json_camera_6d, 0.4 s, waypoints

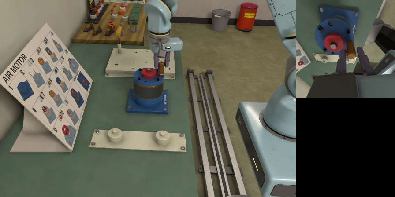R 34 -119 910, -2 81 58, 96 -14 24, 26. Base. Camera 574, 2 -81 -58
{"arm": {"position": [0.034, -0.119, 0.910], "rotation": [-0.275, -0.565, 0.778, 0.961, -0.142, 0.237], "gripper": 0.026}, "base": [0.000, 0.000, 0.000]}

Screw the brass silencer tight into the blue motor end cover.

{"arm": {"position": [0.041, -0.114, 0.903], "rotation": [-0.942, -0.209, 0.262, 0.335, -0.542, 0.771], "gripper": 0.026}, "base": [0.000, 0.000, 0.000]}
